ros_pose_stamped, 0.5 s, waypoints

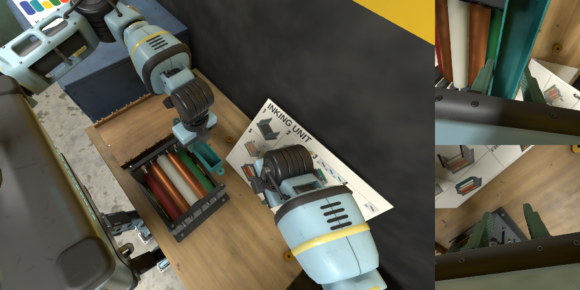R 443 -207 181, 1 0 -100, -38 -92 0, 50. L 389 21 193, 0 0 -100, 100 1 0, 42. Base. Camera 241 -218 744, 31 32 -89, 77 -64 4
right_pose: {position: {x: 0.4427, y: -0.2072, z: 0.1805}, orientation: {x: 0.981, y: -0.194, z: 0.004, w: 0.001}}
right_gripper: {position: 0.0496}
left_pose: {position: {x: 0.3890, y: 0.0215, z: 0.1927}, orientation: {x: -0.705, y: -0.709, z: -0.001, w: 0.000}}
left_gripper: {position: 0.0417}
base: {forward: 0.0000, left: 0.0000, turn_left: 0.000}

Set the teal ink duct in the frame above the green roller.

right_pose: {position: {x: 0.4426, y: -0.2071, z: 0.1805}, orientation: {x: 0.981, y: -0.194, z: 0.004, w: 0.001}}
left_pose: {position: {x: 0.3739, y: -0.0039, z: 0.1673}, orientation: {x: -0.704, y: -0.710, z: 0.000, w: 0.000}}
left_gripper: {position: 0.0319}
base: {forward: 0.0001, left: 0.0000, turn_left: 0.000}
